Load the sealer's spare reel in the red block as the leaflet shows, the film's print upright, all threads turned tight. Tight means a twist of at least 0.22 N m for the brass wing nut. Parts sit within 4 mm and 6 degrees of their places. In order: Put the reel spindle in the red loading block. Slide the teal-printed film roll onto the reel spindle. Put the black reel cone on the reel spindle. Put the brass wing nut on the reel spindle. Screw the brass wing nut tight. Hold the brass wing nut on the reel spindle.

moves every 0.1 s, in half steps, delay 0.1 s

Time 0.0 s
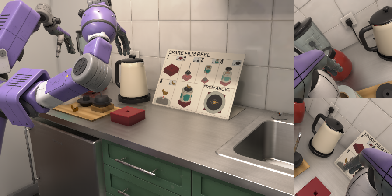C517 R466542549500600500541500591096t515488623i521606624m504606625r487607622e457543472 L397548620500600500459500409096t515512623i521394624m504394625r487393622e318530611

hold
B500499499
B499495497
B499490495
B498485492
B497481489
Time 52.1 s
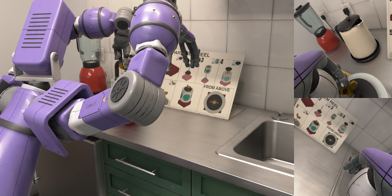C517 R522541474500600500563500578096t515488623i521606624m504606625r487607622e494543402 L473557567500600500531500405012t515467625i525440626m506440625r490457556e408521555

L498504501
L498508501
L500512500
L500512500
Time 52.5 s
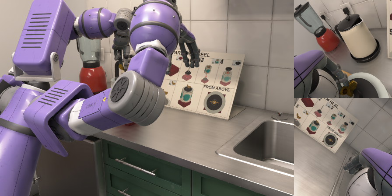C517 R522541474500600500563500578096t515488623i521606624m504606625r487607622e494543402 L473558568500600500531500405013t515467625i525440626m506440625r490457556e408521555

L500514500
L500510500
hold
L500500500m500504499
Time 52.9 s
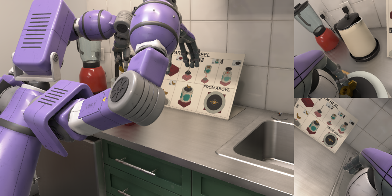C517 R522541474500600500563500578096t515488623i521606624m504606625r487607622e494543402 L473560568500600500531500405012t515467625i525440626m506440625r490457556e407522556

Lt502486496i498510497
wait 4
L500502500500538500500t502488496
L501504502500578500500
L499504502500604500500t502487496
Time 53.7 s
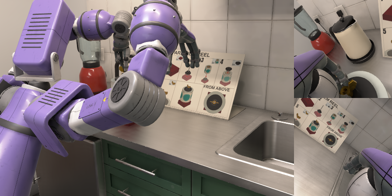C517 R522542474500600500563500578096t515488623i521606624m504606625r487607622e494543402 L473560568500600500515500401012t516468625i525440626m507441625r490457556e406522557

L498504501500610500500t502485496e426536577
L500504500500614500500t501483495i497511496m499504498e435566587
L501502502498616501500i497512496
L501502504498616501500
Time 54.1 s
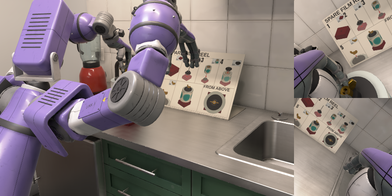C517 R522542474500600500563500578096t515488623i521606624m504606625r487607622e494543402 L473560568499600501442500418012t517467625i524439626m506441625r490457556e391528572

L501502504499606498500t500487496i498509497m500503499
L501502502499568498500t500496499i500503499m500501500
L501502502499528498500t500501500i500499500m500499500
Li500499500m500499500
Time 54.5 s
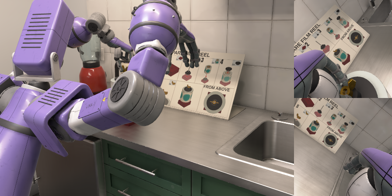C517 R522541474500600500563500578096t515488623i521606624m504606625r487607622e494543402 L473560568500600501406500466013t517468625i524439626m506441625r490457556e384539581

Lt500502500i500498500m500498500
Lt500502500i500498500m500497500
Lt500505500i500494500m500494500r500501502
Lt499503499i500496499r500501505
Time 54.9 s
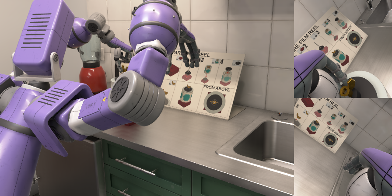C517 R522541474500600500563500578096t515488623i521606624m504606625r487607622e494543402 L473560568500600500406500467018t516470625i524436626m506439625r490457556e383540582

Li499498499r500501505
Li499501499r500501505
Lt499499500r500501505
Li500501500r500501505
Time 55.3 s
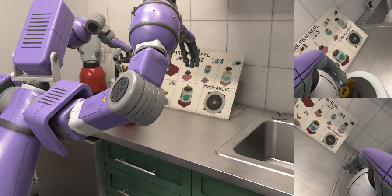C517 R522541474500600500563500578096t515488623i521606624m504606625r487607622e494543402 L473560568500600500406500467024t516473624i523433625m506434625r490459561e383540582

hold
hold
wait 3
L499502498
hold
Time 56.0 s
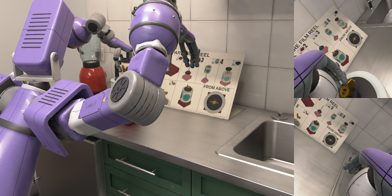C517 R522541474500600500563500578096t515488623i521606624m504606625r487607622e494543402 L473560568500600500406500467023t515472624i524434625m506434625r490460566e383540582

hold
hold
L503496524500492500500t500503500i500498500m501498500
L509492547500486500500i500497500m501497500
L530492556501482502500t500505500i500496500m500495500
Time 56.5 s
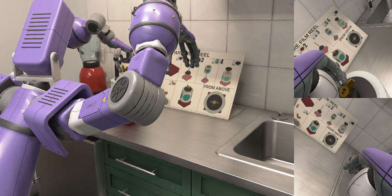C517 R522541474500600500563500578096t515488623i521606624m504606625r487607622e494543402 L473560569500600500406501465023t515472624i524434625m506434625r490460566e383540582

L553498541501482502500t500503500m500497500
L568500506500482500500t499503500i500496500m500496501
L567502471499482498500
L533500441502482499500t501502499i500495500m500495500
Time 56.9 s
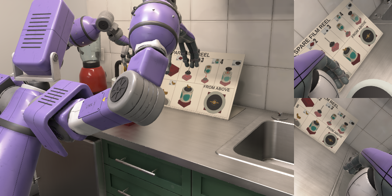C517 R522541474500600500563500578096t515488623i521606624m504606625r487607622e494543402 L482559577499600500411499454036t514481625i524430625m506429625r490460566e392539579

L494500429502482499500t503500500i500498500m500498500
L455500442502482499500t505504500i500495500m500495500
L428500475500482500500t504504500i500498500m500498500
L423500522500482500500t503509500i500495500m500495500
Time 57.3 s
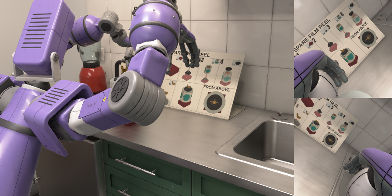C517 R522542474500600500563500578096t515488623i521606624m504606625r487607622e494543402 L483559565500600501418500443039t514480624i524425625m506425625r490460566e395535575

L438500559500482500500t501506500i500499500m500499500
L475502582498482501500t499508500i500497500m500496500e470506513
L515502583498482501500i500498500m500498500
L552500558500482500500t496503500
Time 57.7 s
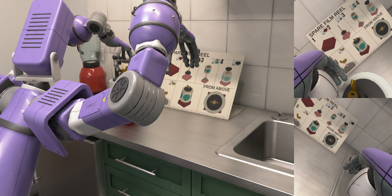C517 R522541474500600500563500578096t515488623i521606624m504606625r487607622e494543402 L472559574500600500426500433051t519488624i524422625m506422625r490460566e385536579

L574502527502482501500t496499500
L571502480502484499500t498495500
L553502445502482499500t500493500
L510500426502482499500t502493501
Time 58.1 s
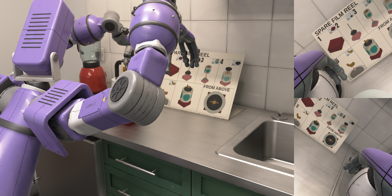C517 R522541474500600500563500578096t515488623i521606624m504606625r487607622e494543402 L484560581499600500435499424058t513493624i524420625m506420625r490460566e397535574

L472500425500482500500t505496501
L436500450500482500500t505500501
L415500487500482500500t503502500
L422500534500482500500
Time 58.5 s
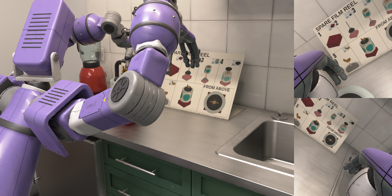C517 R522542474500600500563500578096t515488623i521606624m504606625r487607622e494543402 L480560568500600500445500416049t515483625i524420625m506420625r490460566e397531572

L448500567498482501500t500503500
L489502580499482502500t498502500
L528502575501482502500t497500500
L560502543500484500500t497498500
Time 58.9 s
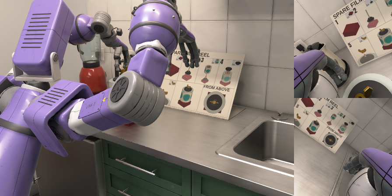C517 R522541474500600500563500578096t515488623i521606624m504606625r487607622e494543402 L470560578500600500456500410054t518489625i524420625m506420625r490460566e389532576

L574500506502482499500
L564500463502482499500t500496500
L539500433502482499500t501496500
L495500423502482499500t503499500e513478473
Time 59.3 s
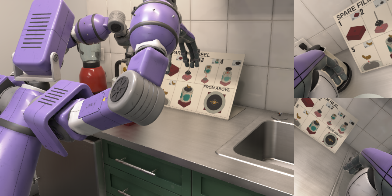C517 R522541474500600500563500578096t515488623i521606624m504606625r487607622e494543402 L482560581499600500468500405052t512487624i524420625m506420625r490460566e402532570

L455500430500482500500t504501500e481476493
L424500466500482500500e452482516
L416500505500482500500t501504500e439492528
L430502547500482500500
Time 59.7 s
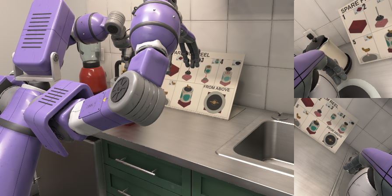C517 R522542474500600500563500578096t515488623i521606624m504606625r487607622e494543402 L476560569500600500480500402049t517484624i524420625m506420625r490460566e401528568

L462502571498484501500t498503500
L503500578499482502500
L539500566501482502500t497498499
L568502526501482502500t498497500
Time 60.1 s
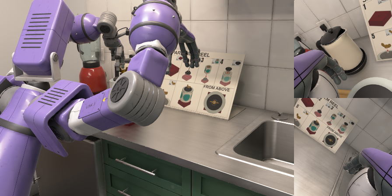C517 R522541474500600500563500578096t515488623i521606624m504606625r487607622e494543402 L467560580500600500493500400055t516490624i524420625m506420625r490460566e394529572

L574502489500482500500t500496500
L556500449502482499500t502496500
L524502425502482499500t503497500
L480502421502482499500t505500500
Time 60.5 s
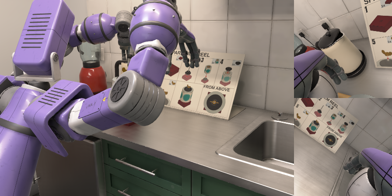C517 R522542474500600500563500578096t515488623i521606624m504606625r487607622e494543402 L480560581499600499506499400050t511485624i524420625m506420625r490460566e408530564

L444502435500482500500t503499501i500503500m500503500e467472501
L425498478500482500500t500498500i500502500m500502500e444470516
L432498515500484500500t499493499i500504499m500504499r500500499e445478520
L457500523498490501500t498488498i499506499m500506498r500500497e465490514
